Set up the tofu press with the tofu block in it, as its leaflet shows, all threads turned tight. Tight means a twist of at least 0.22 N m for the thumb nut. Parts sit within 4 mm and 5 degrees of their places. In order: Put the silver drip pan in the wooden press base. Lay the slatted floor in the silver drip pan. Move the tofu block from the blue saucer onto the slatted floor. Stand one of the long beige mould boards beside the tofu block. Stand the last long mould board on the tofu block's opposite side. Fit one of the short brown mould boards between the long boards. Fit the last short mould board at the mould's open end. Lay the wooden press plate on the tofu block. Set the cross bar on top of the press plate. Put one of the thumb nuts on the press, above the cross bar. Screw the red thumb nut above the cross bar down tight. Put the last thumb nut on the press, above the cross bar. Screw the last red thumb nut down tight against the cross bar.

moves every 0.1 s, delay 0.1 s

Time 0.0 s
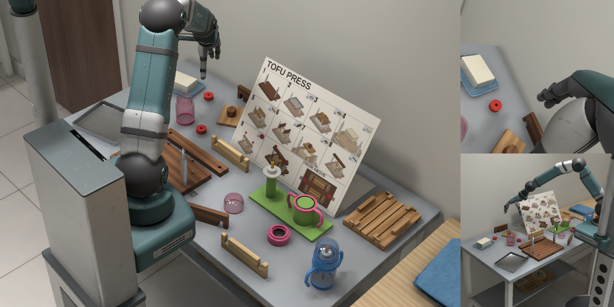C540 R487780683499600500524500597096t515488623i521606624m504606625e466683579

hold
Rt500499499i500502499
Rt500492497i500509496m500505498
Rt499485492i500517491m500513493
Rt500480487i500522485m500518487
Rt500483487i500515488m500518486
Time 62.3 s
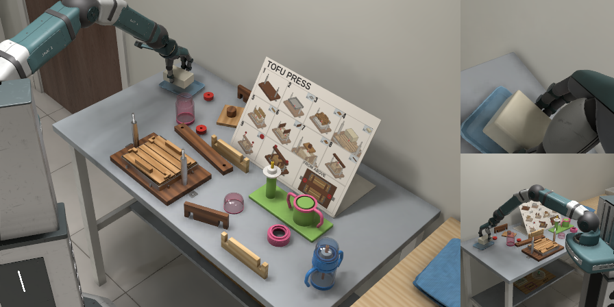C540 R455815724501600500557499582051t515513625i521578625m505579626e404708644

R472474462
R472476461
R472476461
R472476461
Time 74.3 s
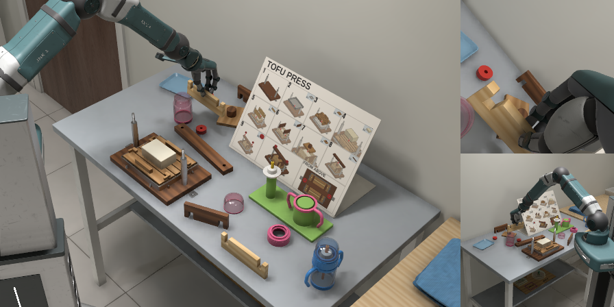C540 R485800678508599494565500576007t516533625i521555625m504555626e415690613

hold
hold
hold
R499500500
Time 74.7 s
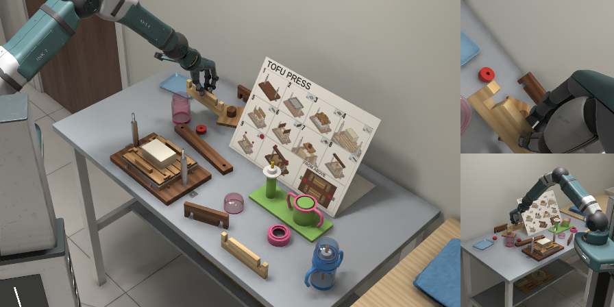C540 R484800679508599494565500576007t516533625i521555625m504555626e414690614

hold
R500498499 B500500500
R498488497
R494480491
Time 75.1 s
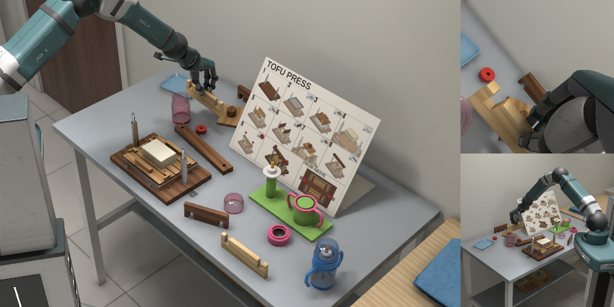C540 R484799679508599493565500576007t516533625i521555625m504555626e414688613

R487486476499500499500t499516495i499491497
R480499463499500498500
R476507457498500498500
R475510455498500499500
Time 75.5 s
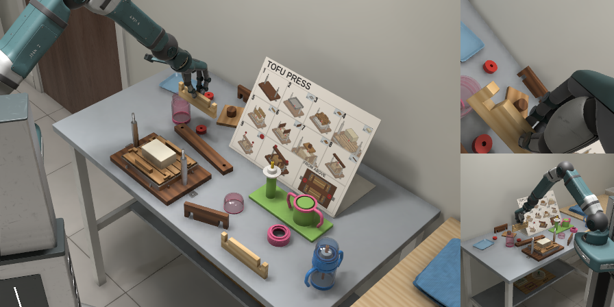C540 R476796665511599492565499576007t515533625i521555626m504555626e410678606

R475511455498500499500
R475511455498500498500
R477510456498501498500
R478510458498501499500
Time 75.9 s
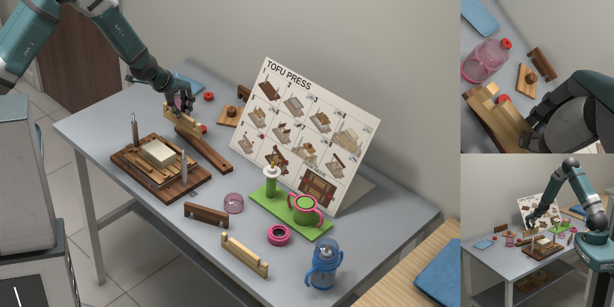C540 R466801645514599490565499576007t515533625i521555626m504555626e407673600

R482508466498501500500
R487506475498501500500
R494503487
hold
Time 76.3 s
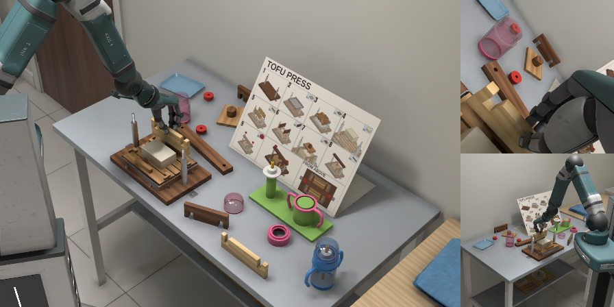C540 R460804634514598487566500575007t515533625i521555626m504555626e407671597

hold
hold
R500506499501501500500
R500512499502502500500
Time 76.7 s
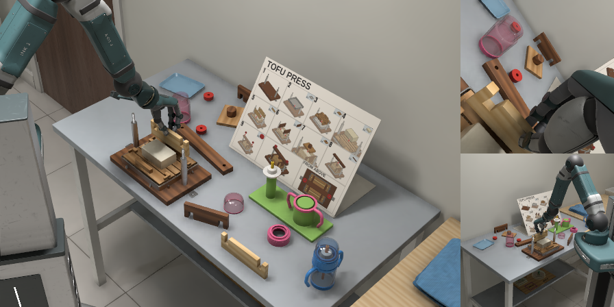C540 R460805634514598488567499574007t515533625i521555626m504555626e407671597

R500512499
R500507500501501499500
R500504500
R501503501500500500500
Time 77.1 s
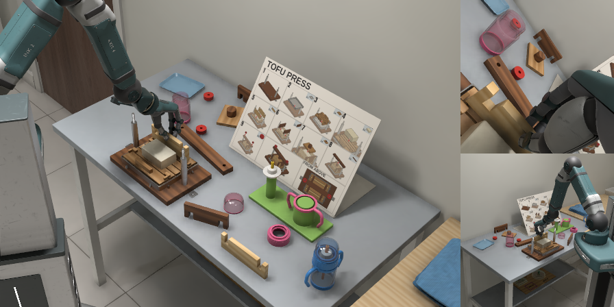C540 R460808634515598489568498573007t515533625i521555626m504555626e410674599

R502504501
R501505501
R500504500
hold
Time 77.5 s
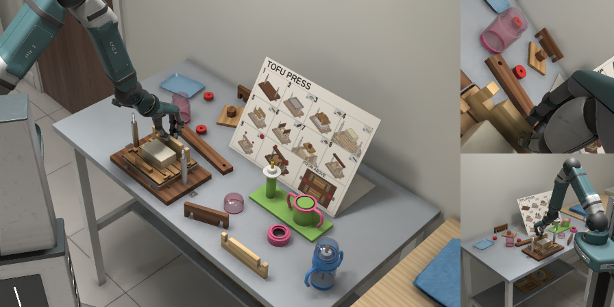C540 R460810634514598489568498573007t515533625i521555626m504555626e411675600

hold
hold
R499502500
R499504500
R500503500
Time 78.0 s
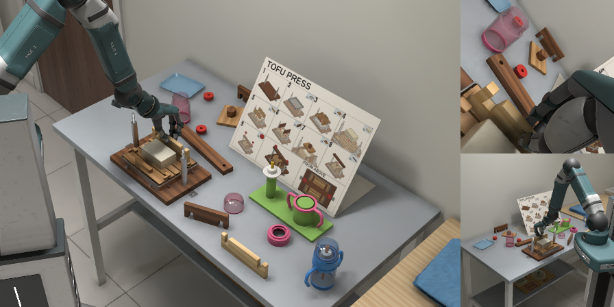C540 R460811634514598489568498573007t515533625i521555626m504555626e412676600

R500501500
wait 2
Rt499513496i500494497m500494497
R501499500t500504499i500498499m500498499
R501498500t500499500i500501500m500501500
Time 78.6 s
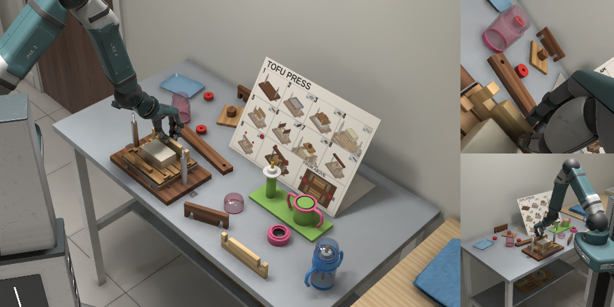C540 R460812634514598489568498573007t515533625i521556625m504555626e412676600

R501498501t500497500i500503500m500503500
Rt500495500i500505500m500505500
Rt500495500i500507500m500508500
Rt500497500i500505500m500506500
